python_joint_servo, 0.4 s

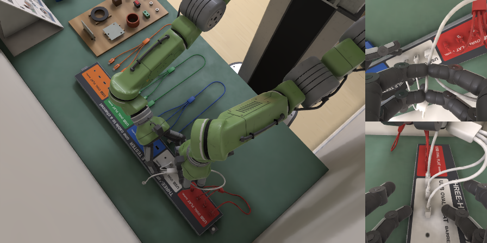R joints 8 8 44 28 91 -95 20, 605 -47 58, 21 85 -48, 98 -22 5, 86, tips 18 -46 147, 18 56 147, -18 29 146, -18 -28 147. L joints -19 25 39 45 137 128 23, 614 1 130, 9 -8 -99, 66 75 0, 0, tips 18 8 131, 18 -5 132, -18 -7 132, -18 6 132. Torso joints 724. Base. Camera 802 66 980, -32 -17 -93, -61 79 6
right.servo_j([0.133, 0.147, 0.760, 0.488, 1.595, -1.666, 0.344])
right.gripper.move(0.086)
right.move_thumb(0.018, -0.046, 0.147)
right.move_index(0.018, 0.056, 0.147)
right.move_middle(-0.018, 0.029, 0.146)
right.move_ring(-0.018, -0.028, 0.147)
left.servo_j([-0.333, 0.432, 0.684, 0.788, 2.389, 2.237, 0.393])
left.gripper.move(0.000)
left.move_thumb(0.018, 0.008, 0.131)
left.move_index(0.018, -0.005, 0.132)
left.move_middle(-0.018, -0.007, 0.132)
left.move_ring(-0.018, 0.006, 0.132)
torso.move(0.724)
base.move(0.000, 0.000, 0.000)

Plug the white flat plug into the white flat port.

right.servo_j([0.163, 0.142, 0.768, 0.486, 1.607, -1.701, 0.346])
right.gripper.move(0.088)
right.move_thumb(0.018, -0.047, 0.147)
right.move_index(0.018, 0.058, 0.146)
right.move_middle(-0.018, 0.028, 0.147)
left.servo_j([-0.333, 0.432, 0.683, 0.789, 2.389, 2.236, 0.394])
left.move_thumb(0.018, 0.001, 0.126)
left.move_index(0.018, 0.006, 0.124)
left.move_middle(-0.018, 0.005, 0.124)
left.move_ring(-0.018, -0.005, 0.125)
